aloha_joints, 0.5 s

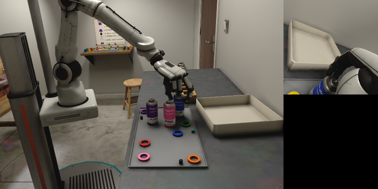R joints 28 8 121 -66 23 72, 561 -317 106, 8 -10 -99, 60 -79 12, 65, tips 22 23 177, 34 110 178, 8 110 178, -14 57 94, -30 55 85. Torso joints 481. Base. Camera 142 -1244 517, 23 90 -36, 96 -27 -6
[0.481, 0.140, 2.109, -1.160, 0.395, 1.262, 0.48, 0.022, 0.023, 0.177, 0.034, 0.110, 0.178, 0.008, 0.110, 0.178, -0.014, 0.057, 0.094, -0.030, 0.055, 0.085, 0.481, 0.000, 0.000, 0.000]

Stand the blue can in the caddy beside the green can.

[0.481, 0.139, 2.109, -1.160, 0.395, 1.260, 0.39, 0.022, 0.030, 0.177, 0.034, 0.103, 0.178, 0.009, 0.102, 0.178, -0.014, 0.057, 0.094, -0.030, 0.056, 0.084, 0.481, 0.000, 0.000, 0.000]
